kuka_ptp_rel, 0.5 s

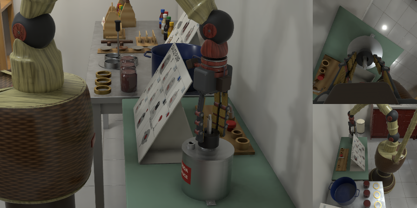R joints 27 19 28 87 1 47 20, 560 -269 975, 0 1 -100, -75 -67 -1, 54. Torso joints 242. Camera 462 -1364 1510, -4 92 -39, 100 4 1

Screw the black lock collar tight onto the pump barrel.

PTP_REL {A1 -0.02, A2 0.19, A3 0.05, A4 -0.31, A5 -0.27, A6 0.30, A7 59.20}
GRIP(50.6)
